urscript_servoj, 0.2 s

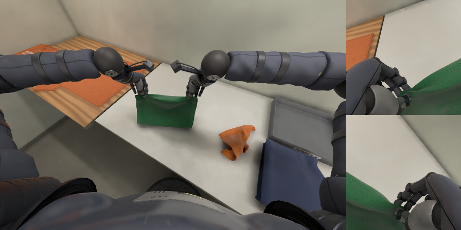R joints 101 31 -96 115 68 -75 88, 496 -33 190, -12 11 -99, 99 5 -12, 1, tips 19 46 122, 25 61 126, 4 62 125, -12 54 121, -28 56 109. L joints 103 56 -99 124 69 -73 78, 487 174 191, -11 -13 -99, -99 -5 11, 1, tips 17 -45 121, 21 -63 125, 4 -61 124, -12 -56 122, -28 -59 109. Torso joints 662. Base. Head 6 54. Camera 123 8 563, 58 6 -81, 10 -100 0
servoj([1.7577, 0.5473, -1.6842, 2.0060, 1.1881, -1.3155, 1.5291]) # right
rq_move(253) # right
set_thumb([0.019, 0.046, 0.122]) # right
set_index([0.025, 0.061, 0.126]) # right
set_middle([0.004, 0.062, 0.125]) # right
set_ring([-0.012, 0.054, 0.121]) # right
set_little([-0.028, 0.056, 0.109]) # right
servoj([1.7939, 0.9768, -1.7239, 2.1704, 1.2052, -1.2682, 1.3648]) # left
rq_move(251) # left
set_thumb([0.017, -0.045, 0.121]) # left
set_index([0.021, -0.063, 0.125]) # left
set_middle([0.004, -0.061, 0.124]) # left
set_ring([-0.012, -0.056, 0.122]) # left
set_little([-0.028, -0.059, 0.109]) # left
set_torso([0.662])
set_base([0.000, 0.000, 0.0000])
set_head([0.0987, 0.9482])

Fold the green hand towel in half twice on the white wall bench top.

servoj([1.7321, 0.5299, -1.6880, 1.9261, 1.1955, -1.2895, 1.4705]) # right
rq_move(255) # right
set_thumb([0.019, 0.072, 0.107]) # right
set_index([0.020, 0.040, 0.117]) # right
set_middle([0.005, 0.052, 0.121]) # right
set_ring([-0.012, 0.055, 0.121]) # right
servoj([1.7669, 0.9456, -1.7259, 2.0879, 1.2234, -1.2432, 1.3171]) # left
rq_move(254) # left
set_thumb([0.020, -0.070, 0.108]) # left
set_index([0.020, -0.042, 0.117]) # left
set_middle([0.005, -0.053, 0.121]) # left
set_base([0.000, 0.000, -0.0004])
